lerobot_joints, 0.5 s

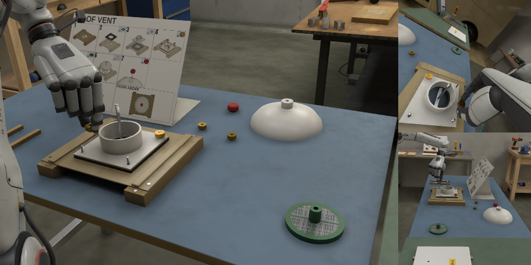R joints -40 30 77 -68 133 100, 511 259 128, 0 -2 -100, -32 -95 1, 7, tips 22 46 176, 23 86 178, 9 64 89, -15 61 79, -31 59 72. Torso joints 416. Base. Camera -95 -347 526, 78 42 -47, 46 -89 -4
{"j1.pos": -39.9, "j2.pos": 30.0, "j3.pos": 77.4, "j4.pos": -68.4, "j5.pos": 132.6, "j6.pos": 100.5, "grip.pos": 5, "thumb_x.pos": 21.7, "thumb_y.pos": 46.5, "thumb_z.pos": 175.9, "index_x.pos": 22.5, "index_y.pos": 85.8, "index_z.pos": 178.0, "middle_x.pos": 9.1, "middle_y.pos": 63.7, "middle_z.pos": 89.0, "ring_x.pos": -14.5, "ring_y.pos": 61.3, "ring_z.pos": 79.4, "little_x.pos": -31.3, "little_y.pos": 59.2, "little_z.pos": 72.1, "t1.pos": 416.0, "forward.pos": 0.0, "left.pos": 0.0, "turn_left.pos": 0.0}

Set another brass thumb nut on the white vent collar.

{"j1.pos": -42.6, "j2.pos": 33.2, "j3.pos": 77.0, "j4.pos": -63.6, "j5.pos": 127.1, "j6.pos": 106.0, "grip.pos": 0, "thumb_x.pos": 22.5, "thumb_y.pos": 58.0, "thumb_z.pos": 172.9, "index_x.pos": 24.1, "index_y.pos": 74.6, "index_z.pos": 174.7, "middle_x.pos": 9.1, "middle_y.pos": 63.2, "middle_z.pos": 89.5, "ring_x.pos": -14.4, "ring_y.pos": 61.0, "ring_z.pos": 79.5, "little_x.pos": -30.6, "little_y.pos": 58.8, "little_z.pos": 72.6, "t1.pos": 416.1, "forward.pos": 0.1, "left.pos": 0.1, "turn_left.pos": 0.0}
